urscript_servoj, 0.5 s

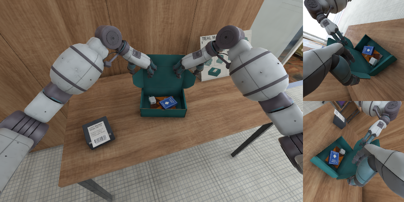R joints 70 35 -33 94 76 -81 -64, 787 -158 1010, 37 1 -93, -6 100 -1, 57, tips 21 19 153, 29 97 155, 5 96 154. L joints 73 31 -40 96 71 -78 -55, 784 79 1009, 38 1 -92, 2 100 2, 59, tips 20 -18 153, 30 -98 155, 6 -97 154. Torso joints 486. Base. Head 2 48. Camera 192 3 1449, 67 3 -74, 4 -100 0
servoj([1.2202, 0.6057, -0.5697, 1.6427, 1.3277, -1.4221, -1.1252]) # right
rq_move(133) # right
set_thumb([0.021, 0.019, 0.153]) # right
set_index([0.029, 0.097, 0.155]) # right
set_middle([0.005, 0.096, 0.154]) # right
servoj([1.2710, 0.5438, -0.6910, 1.6824, 1.2341, -1.3550, -0.9595]) # left
rq_move(130) # left
set_thumb([0.020, -0.018, 0.153]) # left
set_index([0.030, -0.098, 0.155]) # left
set_middle([0.006, -0.097, 0.154]) # left
set_torso([0.486])
set_base([0.000, 0.000, 0.0000])
set_head([0.0409, 0.8314])

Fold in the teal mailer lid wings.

servoj([1.1516, 0.6088, -0.5432, 1.7630, 1.2272, -1.3342, -0.8994]) # right
rq_move(135) # right
set_thumb([0.024, 0.020, 0.153]) # right
servoj([1.2153, 0.5370, -0.6757, 1.7867, 1.1086, -1.2905, -0.7303]) # left
rq_move(131) # left
set_thumb([0.024, -0.019, 0.153]) # left
set_middle([0.005, -0.097, 0.155]) # left
set_base([0.000, 0.000, 0.0003])
